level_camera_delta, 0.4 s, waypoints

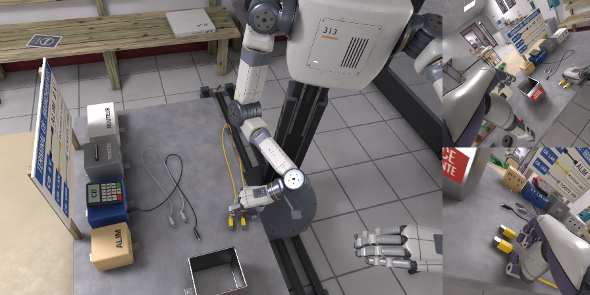R 115 947 484, -32 94 -11, -94 -33 -8, 11, tips 17 29 106, 17 66 108, 7 44 74, -10 40 66, -22 39 60. L 358 595 243, -30 94 17, 93 33 -15, 96, tips 15 12 123, 21 -106 124, 4 -106 125, -13 -107 122, -28 -104 102. Base. Camera 1774, 4 77 63, 100 -6 0

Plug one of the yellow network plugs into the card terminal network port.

R500507499500500500496t500505501i501495500m500500500r500499499l500500500 L500500500 B500500500
